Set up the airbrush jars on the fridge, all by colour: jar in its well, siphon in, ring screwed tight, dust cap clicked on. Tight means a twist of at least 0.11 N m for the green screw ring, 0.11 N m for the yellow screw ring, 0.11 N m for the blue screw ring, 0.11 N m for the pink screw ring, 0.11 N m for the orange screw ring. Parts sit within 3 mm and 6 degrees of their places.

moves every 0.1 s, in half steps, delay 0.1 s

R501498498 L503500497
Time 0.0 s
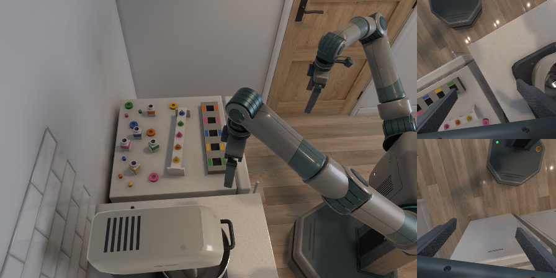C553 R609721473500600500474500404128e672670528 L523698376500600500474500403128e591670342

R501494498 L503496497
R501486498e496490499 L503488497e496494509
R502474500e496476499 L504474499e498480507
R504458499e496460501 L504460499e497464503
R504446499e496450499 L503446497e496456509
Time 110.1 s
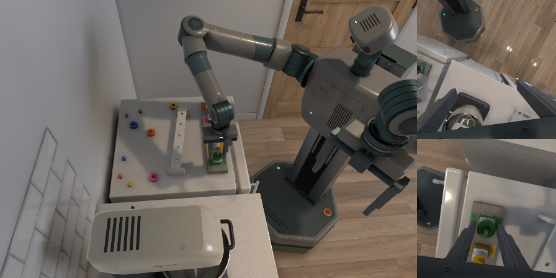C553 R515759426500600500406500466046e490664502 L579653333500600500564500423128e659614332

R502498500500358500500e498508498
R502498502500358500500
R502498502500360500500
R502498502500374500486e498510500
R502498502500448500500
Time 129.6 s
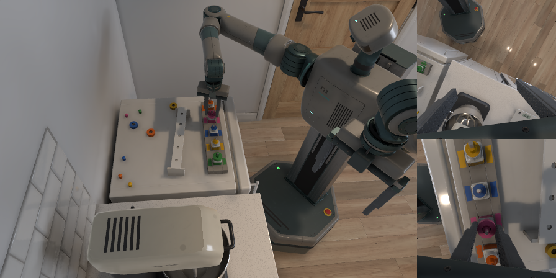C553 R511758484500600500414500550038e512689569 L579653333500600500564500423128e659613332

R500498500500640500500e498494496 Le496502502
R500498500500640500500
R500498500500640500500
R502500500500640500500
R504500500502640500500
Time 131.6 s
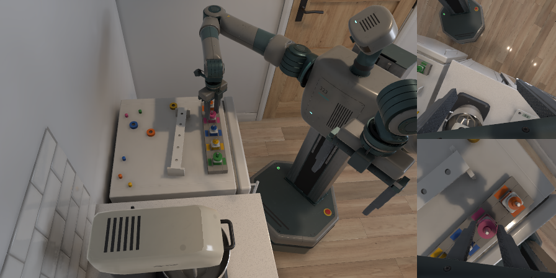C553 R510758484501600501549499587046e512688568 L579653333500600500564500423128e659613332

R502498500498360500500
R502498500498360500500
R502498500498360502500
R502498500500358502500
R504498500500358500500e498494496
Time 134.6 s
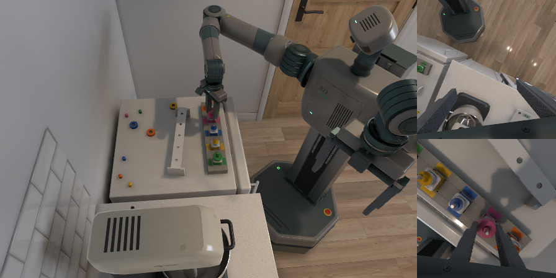C553 R511759484500600501455500589038e512688568 L579653333500600500564500423128e659613332

R500500500500628500500
R500500500500628500500
R500500500500628500500
R502500500500628502500
R502500500500628502500
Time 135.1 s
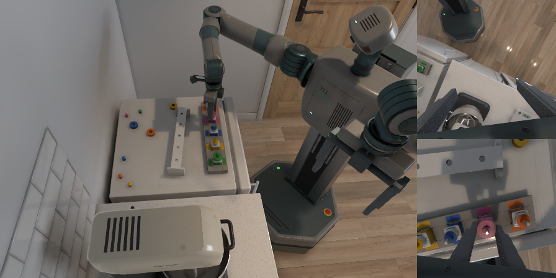C553 R511759484501600500554499584038e512689569 L579653333500600500564500423128e659613332

R502500500500628502500e498494498 Le496500500
R500500500500622500500
R500500500500586500500
R500500500500546500500
hold
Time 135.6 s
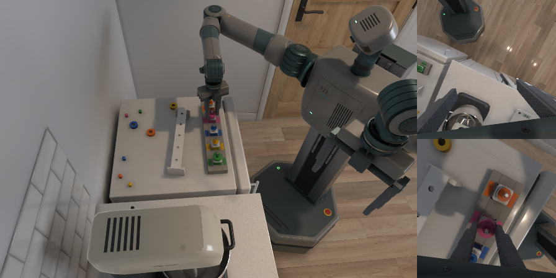C553 R510759484501600500594499533038e512688569 L579653333500600500564500423128e659613332

hold
hold
hold
R502498500500454502510
R502498500500408502508
R502498500500372502500
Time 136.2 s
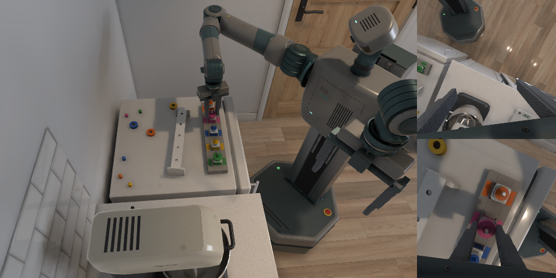C553 R510759484501600500586499552046e512688569 L578653333500600500564500423128e659613332

R502498500500362500500
R502498500500360500500
R504498500500360500500
R504498500500358500500
R502498500500358500500e500496498
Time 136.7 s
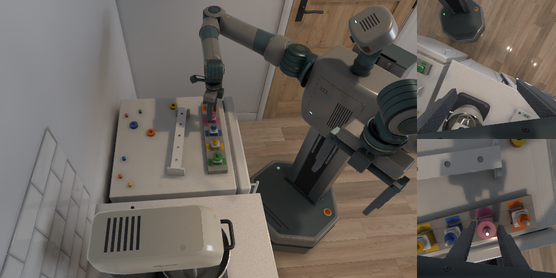C553 R510759484500600501500499600046e512689568 L579653333500600500564500423128e659613332

R502498500500358500500
R502496500498360500500
R502498500498360500500
R502498500498360500500
R502498500500360500500
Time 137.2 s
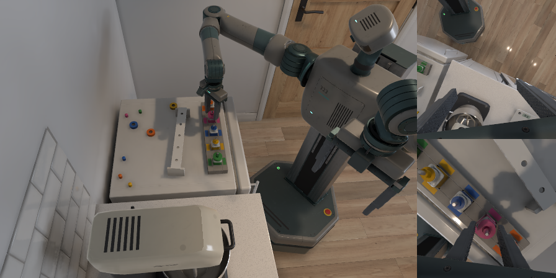C553 R510759484500600500414500551046e512689569 L579653333500600500564500423128e659613332

R502498500500360500500
R502498500500360500500e498494498 Le496502502
R502496500500358500500
R502496500500358500500
R504498500500358500500
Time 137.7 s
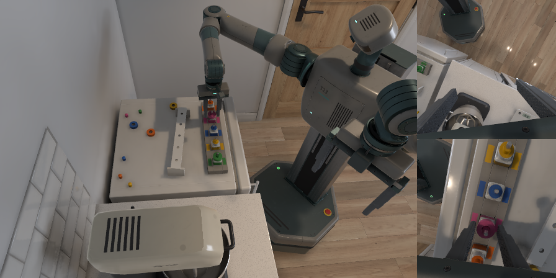C553 R510759484500600500412500452046e512688569 L579653333500600500564500423128e659613332

R504498500500360500500
R502498500500376500484
R502498500500452500500
R502498500500538500500
R502498500500604500500
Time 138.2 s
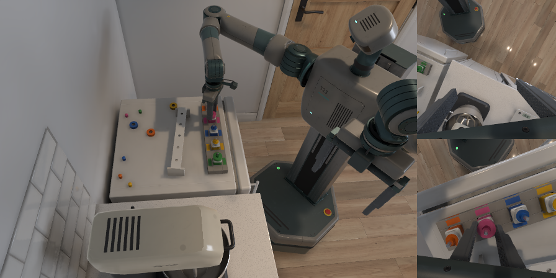C553 R510759484500600500460500408038e512689569 L579653333500600500564500423128e659613332

R502500500500630500500e498494498 Le496502500
R502500500500638502500
R502500500500638502500
R502500500500638502500
R502500500500638500500
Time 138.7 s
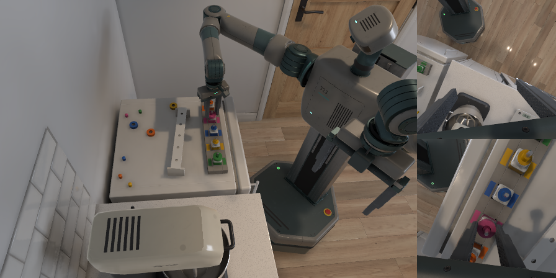C553 R510759484500600500401500488038e512688568 L579653333500600500564500423128e659613332

R502500500500638500500
R502500500500638502500
R502500500500640502500
R502500500500640502500
R500500500500640500500e498496496
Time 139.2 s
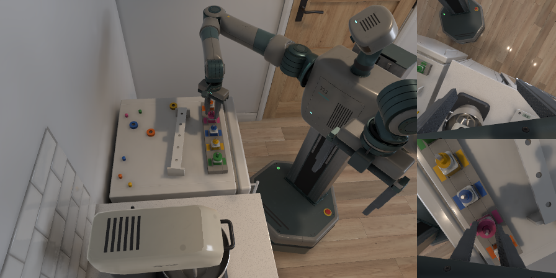C553 R511759484500600500438500579038e512689569 L579653333500600500564500423128e659613332

R500500500500638500500 Le496504496
R502500500500638500500
R502500500502634502500
R502500500502616500500e496496496 Le494502500
R502500500500594500500
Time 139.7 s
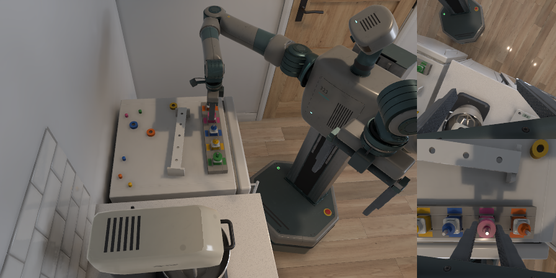C553 R510759484500600500524500597038e512689568 L579653333500600500564500423128e659613332

R502500500500576500500
R502500500500570502500
R502500500500570500500
R502500500500566500500
R502498500500546500500
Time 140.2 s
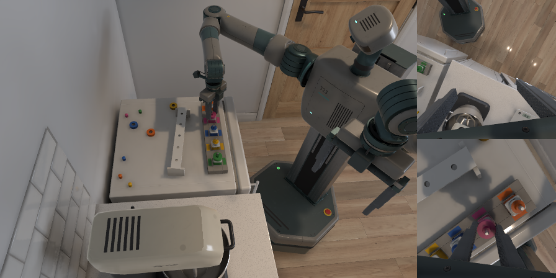C553 R510759484501600500572500569038e512689569 L579653333500600500564500423128e659613332

R502498500500524500500
R502498498500510500504
hold
hold
hold
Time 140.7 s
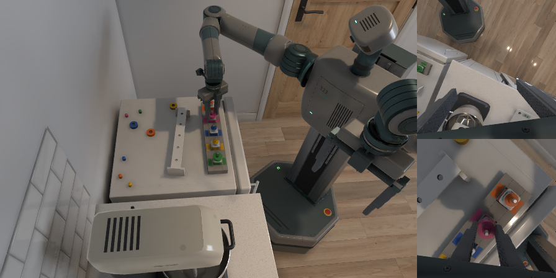C553 R510759484501600500581499558037e512689569 L579653333500600500564500423128e659613332

hold
hold
R502498500500502502511
hold
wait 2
R504492500500496500500
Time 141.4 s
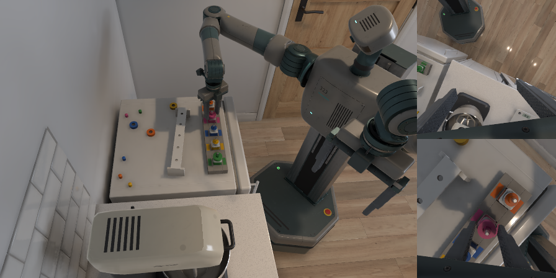C553 R510759484500600500582500557048e512689569 L579653333500600500564500423128e659613332

R502482500500488500500
R502464500500470500500
R502444500500450500500
R492438500500426500500
R474444498500404500500
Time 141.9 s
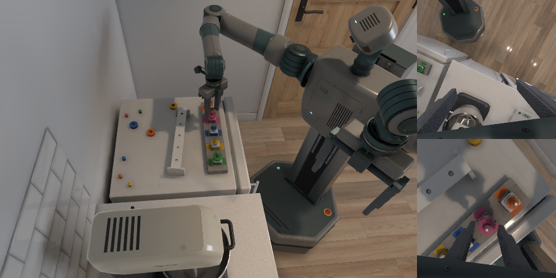C553 R509750484500600500559500581048e512687569 L579653333500600500564500423128e659613332

R450460497500390500500e490486488 Le498502500
R428476495500386500500
R412488494500384500507
R404496494500386500500
R402502494500386502500
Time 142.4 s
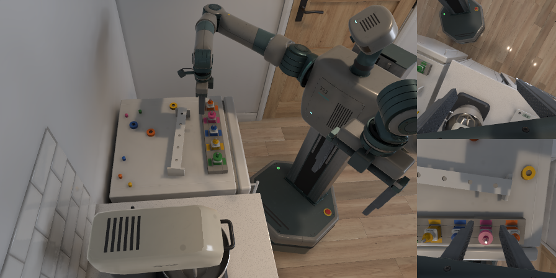C553 R492747483501600500480500598055e510686566 L578653333500600500564500423128e659613332

R402506494500386502500
R402510494500386502500
R402512494498386502500e479494468
R402514494498386502500e477492466
R402514494498384504500
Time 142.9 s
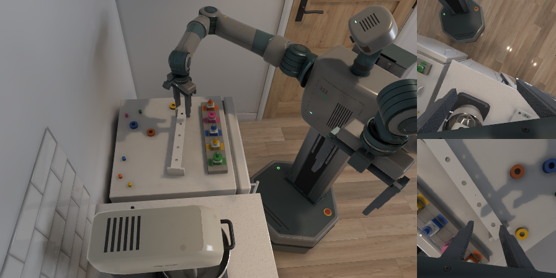C553 R473749482501600500418501557055e506685560 L578653333500600500564500423128e659613332

R402516494500384504500
R402518494500386504500
R402520494500386502500
R404520494500386502500
R404522494500386502500e469500441
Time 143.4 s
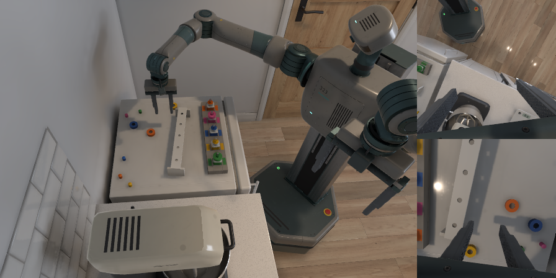C553 R450754481501600500405501469055e500685551 L578653333500600500564500423128e659613332

R406524494500388502500e473500444
R408524494500388502500e473502440
R408528494498390504500e471508435
R410532494498392504500
R412534494500396504500
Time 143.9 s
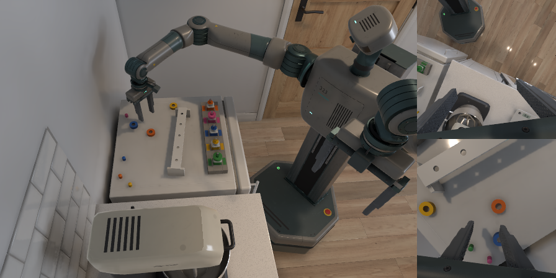C553 R430760480501600499457500410055e494686539 L579653333500600500564500423128e659613332

R422538495500402502500
R434538495500416502500
R456534495500436502500
R476526498500458504500
R492514498500476504500
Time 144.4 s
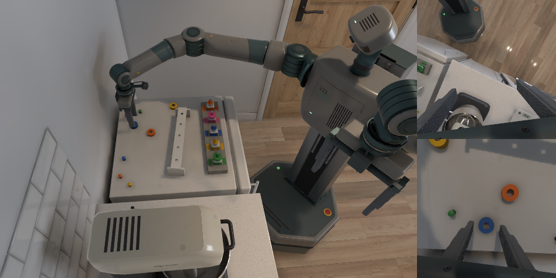C553 R419767479501600499505499400055e490690526 L578653333500600500564500423128e659613332

hold
hold
R502498500
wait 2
R504506500
R504520500
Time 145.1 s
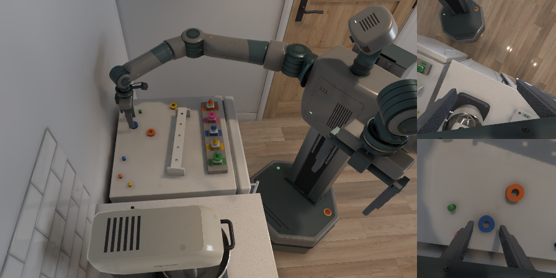C553 R418768479500600499510499400055e490691526 L578653333500600500564500423128e659613332

R506530500
R504532500
R504524500
hold
hold
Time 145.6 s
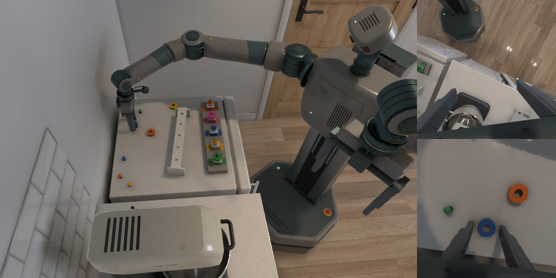C553 R418774479500600499510499400055e490694526 L578653333500600500564500423128e659613332

R504498500500500500472
hold
hold
hold
hold
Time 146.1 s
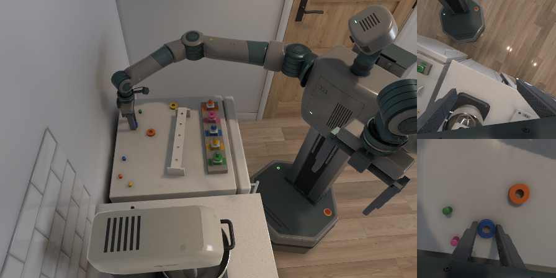C553 R419775479500600499510499400038e490694526 L579653333500600500564500423128e659613332

hold
R506482498
R514466498500498500500
R542446493500490500500
R576436489500478500500
R608436484500462500500
R624438484500448500500e525470568
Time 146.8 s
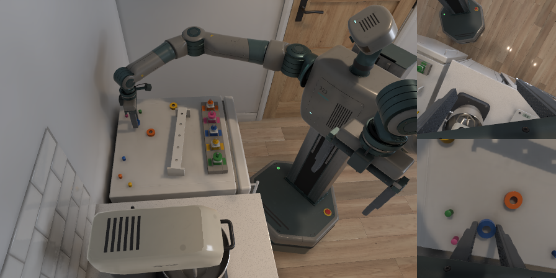C553 R426766478499600500518500402038e492689535 L578653333500600500564500423128e659613332

R632444480500440498500
R636450480500434496500
R638456478500432496500
R640458480500432498500
R640460480500432498500
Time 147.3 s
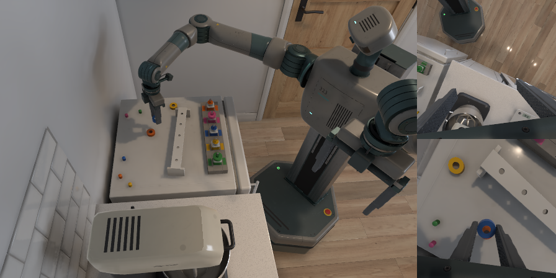C553 R453756473499600499559500419038e498686548 L579653333500600500564500423128e659614332

R640462480500432498500
R640466478502432496500
R642470478502432496500
R642474478502432498500e500486500
R642478480500434498500
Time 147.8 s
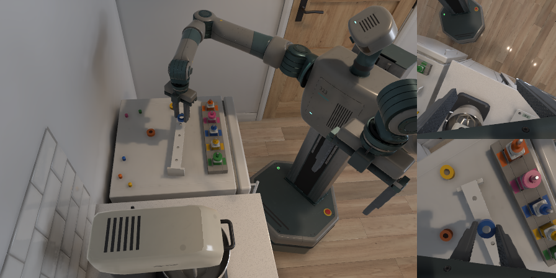C553 R482749469499600500590501457038e501684552 L579653333500600500564500423128e659614332

R640484480500438498500
R632494480500448496500
R606512484500462496500
R576530487500476496500
R544538493
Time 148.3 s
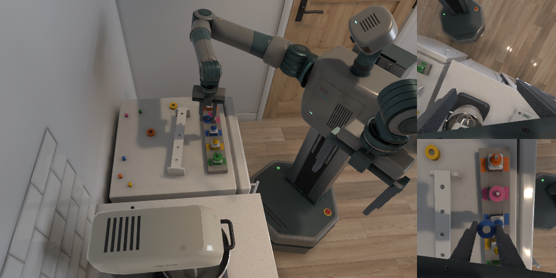C553 R508748465499600500600500494038e499683549 L579653333500600500564500423128e659614332

R522536498
R508522500
hold
hold
hold
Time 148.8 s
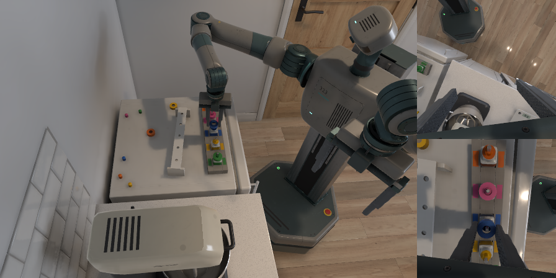C553 R512753464501600500600499497038e498685548 L579653333500600500564500423128e659613332

R504500500500498502500
R504502498500496500500
R504504498500494500500
R504508498500494500500
R502510500
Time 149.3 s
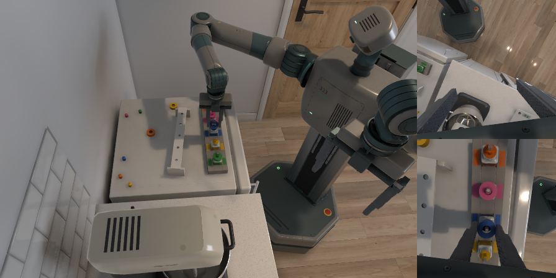C553 R512754464501600500600499500038e498685548 L579653333500600500564500423128e659614332

R502512500
R502510500
R502508500
R502506500
R502506500
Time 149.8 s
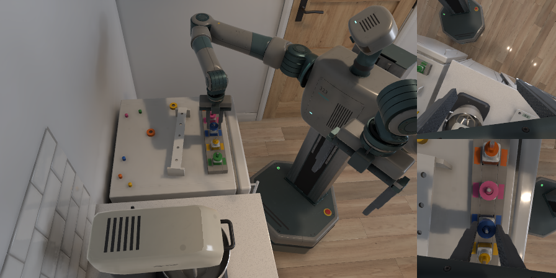C553 R512757464501600500600499501038e498686548 L579653333500600500564500423128e659614332

R502506500
R502506500
hold
hold
R502498500
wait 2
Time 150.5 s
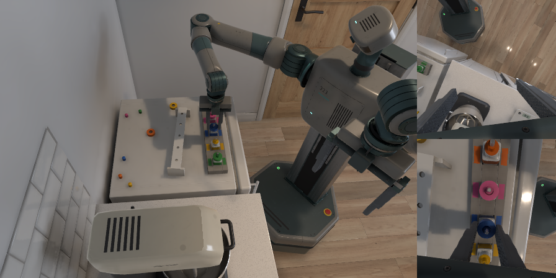C553 R512758464501600500600499501038e498687548 L579653333500600500564500423128e659614332

hold
R502498500500508500504
R502500500500546500500
R502502500500590502500
R502502500500622502500
R502500502500634500500e500500498
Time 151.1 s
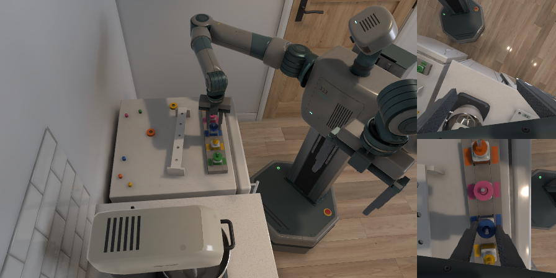C553 R512758464500600500595500470038e498687548 L579653333500600500564500423128e659613332

R502500502500638500500 Le496502500
R502500502500640500500e500496498
R502500500500640500500
R502500500500640500500
R502500500500640500500
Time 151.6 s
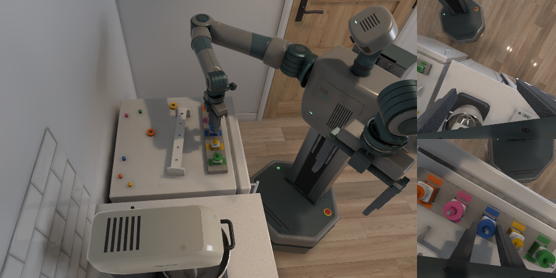C553 R512758464500600500524500403038e498687548 L579653333500600500564500423128e659613332

R502500500500640500500e498500494
R502500500500640500500
R502500500500640500500
R502500500500640500500e498498496 Le496500500
R502500500500640500500
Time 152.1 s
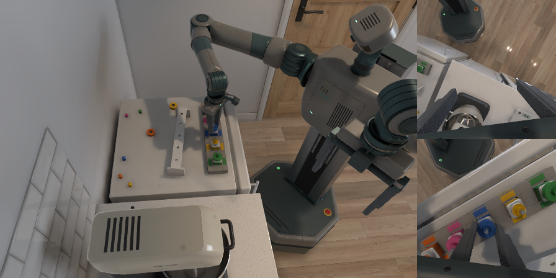C553 R512758464500600500422500437038e498687548 L579653333500600500564500423128e659613332

R502500500500640500500
R502500500500640500500
R502500500500640500500e500498498
R502500500500640500500
R502500500500640502500
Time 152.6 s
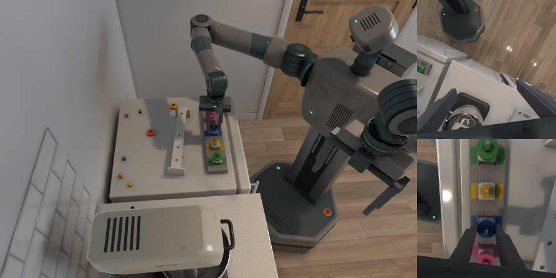C553 R512758464500600500403500525038e498687548 L579653333500600500564500423128e659614332

R502500500500638502500
R502500500500638502500e498498498
R502500500500640500500
R502500500500640500500
R502500500500640500500
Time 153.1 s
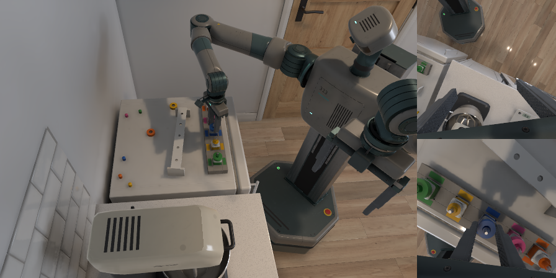C553 R512758464500600501471500596038e498687548 L579653333500600500564500423128e659613332

R502500500500640500500e500500498
R502500500500640500500
R502500500500640502500
R502500500500632502500
R502500500500594500500e500498498
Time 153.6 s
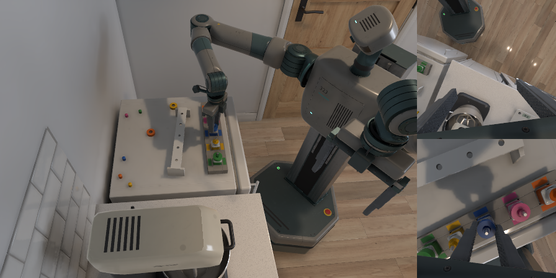C553 R512758464500600500567499574038e498688548 L579653333500600500564500423128e659613332

R502500500500550500500
hold
hold
hold
hold
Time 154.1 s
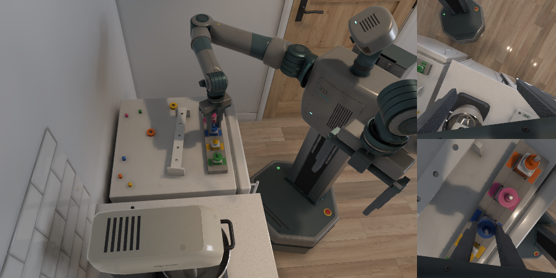C553 R512758464501600500587499550038e498687548 L579653333500600500564500423128e659613332

R502500500500454500510
R502498500500406500507
R502500500500372500500
R502500500498360500500e500498498
R502500500498358500500
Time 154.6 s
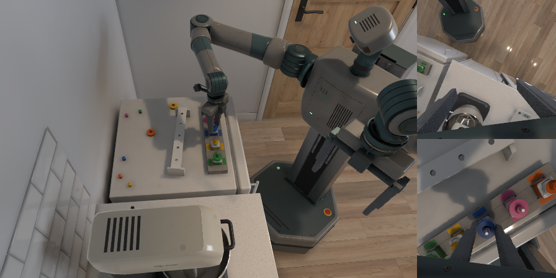C553 R512758464501600501542499591046e498688547 L579653333500600500564500423128e659613332

R502498500498358500500
R502498500500360500500
R502496500500360500500e498498496
R502498500500360500500
R502496500498360500500
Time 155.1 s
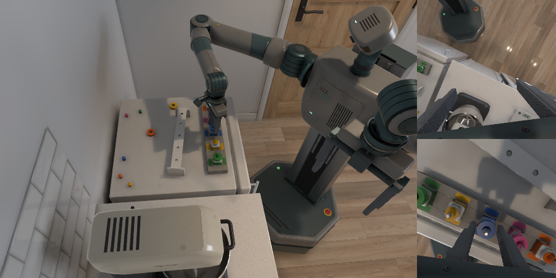C553 R512759464500600501443500582045e498687547 L579653333500600500564500423128e659613332

R502498500500358500500e498500500
R502498500500358500500
R502498500500358500500
R502498500500360500500e500496500
R502498500498360500500
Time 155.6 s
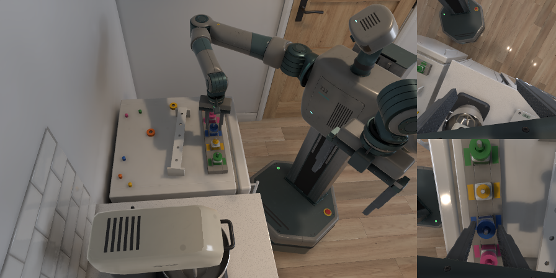C553 R512759464500600501400500492045e498688547 L579653333500600500564500423128e659613332

R502498500498360500500
R502496500500360500500
R502498500500360500500e498500496
R502498500500360500500
R502498500500374500487
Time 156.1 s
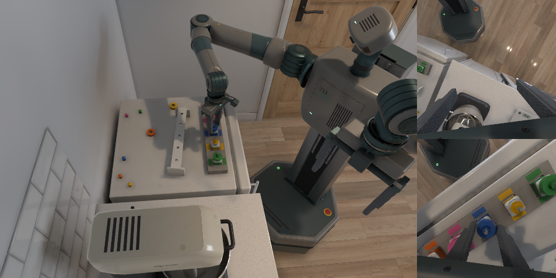C553 R512758464500600500455500410045e498687548 L579653333500600500564500423128e659613332

R504500502500450500500
R502500500500540500500e498496496 Le496502502
R502500500500606500500
R502500500500632500500
R502500502500640500500
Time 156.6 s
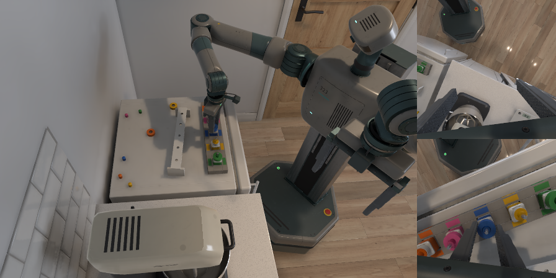C553 R512758464500600500431500427038e498687548 L579653333500600500564500423128e659613332

R502500502500642500500e500500496
R502500500500642500500
R502500500502640500500
R502500500500640500500
R502500500500640500500e498496498
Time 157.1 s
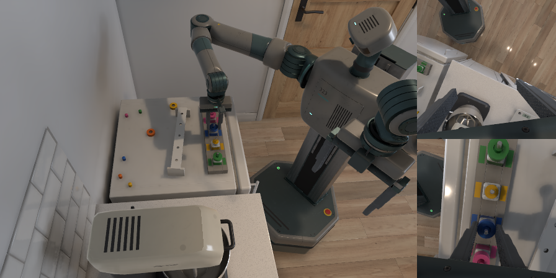C553 R512758464500600500401500512038e498688548 L579653333500600500564500423128e659614333

R502500500500640500500
R502500500500642500500
R502500500500642500500
R502500500500642500500e500500500
R502500500500640500500
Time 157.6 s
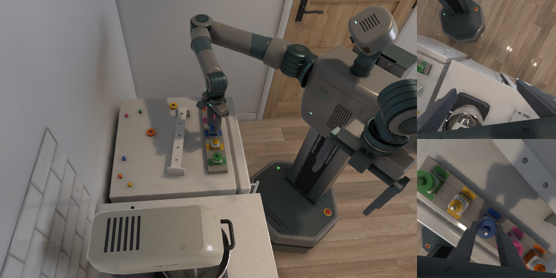C553 R512759464501600500460500592038e498688548 L579653333500600500564500423128e659613332

R502500500500640502500
R502500500500640502500
R502500500500640500500e500500500
R502500500500640500500
R502500500500634500500
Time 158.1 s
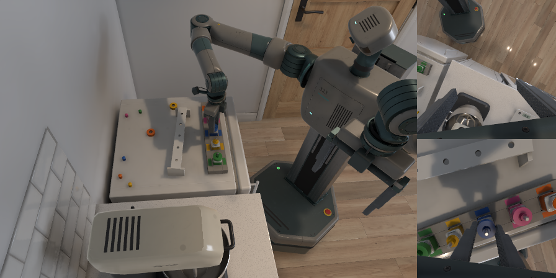C553 R512759464501600500558499581038e498688548 L579653333500600500564500423128e659613332

R502500500500596500500
hold
hold
R502500500500504502500
hold
